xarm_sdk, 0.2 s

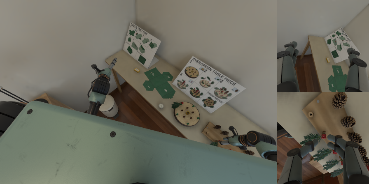R 271 -550 95, 0 1 -100, 44 -90 -1, 23, tips 0 -21 146, 12 20 146, -12 20 147. L 514 329 351, 86 34 -38, 49 -73 47, 126, tips 0 75 145, 12 -74 147, -12 -74 147. Base. Camera 113 13 873, 45 11 -89, 24 -97 0
right.set_servo_cartesian([271.4, -549.7, 94.6, -179.6, 0.0, 26.3])
right.set_gripper_position(155)
right.move_thumb(0.0, -20.5, 145.6)
right.move_index(11.5, 19.6, 146.4)
right.move_middle(-11.5, 19.6, 146.7)
left.set_servo_cartesian([514.0, 329.3, 350.5, 128.8, -52.9, 78.6])
left.set_gripper_position(850)
left.move_thumb(0.0, 75.1, 145.4)
left.move_index(11.5, -74.1, 146.5)
left.move_middle(-11.5, -74.1, 146.5)
base.move(0.0, 0.0, 0.0)

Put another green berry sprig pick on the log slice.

right.set_servo_cartesian([270.1, -550.1, 82.4, -180.0, 0.1, 26.8])
right.set_gripper_position(156)
right.move_thumb(0.0, -20.4, 145.5)
right.move_middle(-11.5, 19.4, 146.8)
left.set_servo_cartesian([514.3, 329.4, 350.2, 128.9, -52.8, 78.6])
base.move(-0.1, 0.0, 0.0)
